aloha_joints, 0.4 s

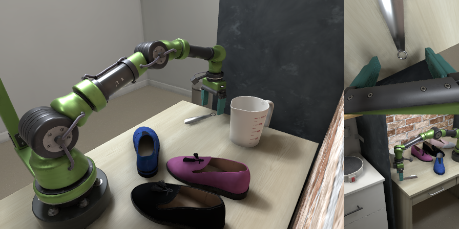R joints -1 67 -10 39 -17 90 -12, 601 -21 779, 0 0 -100, 33 94 0, 94. Camera -88 -424 1176, 64 60 -48, 67 -74 -3
[-0.018, 1.166, -0.167, 0.673, -0.302, 1.567, -0.215, 1.00]

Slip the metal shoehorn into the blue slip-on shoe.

[-0.017, 1.188, -0.160, 0.686, -0.286, 1.521, -0.197, 0.57]
